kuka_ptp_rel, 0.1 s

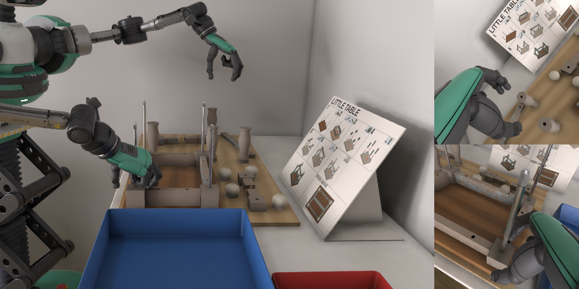R joints 78 63 -82 91 111 -44 -5, 546 -201 94, -20 40 -89, 89 46 1, 62, tips 13 4 125, 22 83 127, 7 79 126, -10 40 66, -21 39 60. L joints 113 52 -91 84 79 -71 34, 635 267 300, 0 0 -100, -100 1 0, 59, tips 15 -10 125, 24 -83 125, 6 -84 125, -10 -41 66, -21 -39 60. Torso joints 233. Base. Camera 951 -1060 459, -23 93 -27, 97 25 4

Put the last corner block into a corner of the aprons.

R: PTP_REL {A1 1.07, A2 0.62, A3 0.46, A4 0.27, A5 -0.47, A6 -1.32, A7 1.02}
R: GRIP(63.7)
R: SET_thumb({thumb_x -0.4, thumb_y 1.1, thumb_z 0.0})
L: PTP_REL {A1 -1.95, A2 1.64, A3 -0.49, A4 2.93, A5 -1.84, A6 1.77, A7 1.92}
L: GRIP(43.4)
L: SET_thumb({thumb_x 1.0, thumb_y -10.5, thumb_z -1.0})
L: SET_index({index_x 0.0, index_y 5.6, index_z 0.0})
L: SET_middle({middle_x 0.0, middle_y 4.6, middle_z -1.0})
L: SET_ring({ring_x 0.0, ring_y 0.0, ring_z -2.1})
L: SET_little({little_x -0.5, little_y 0.0, little_z -1.3})
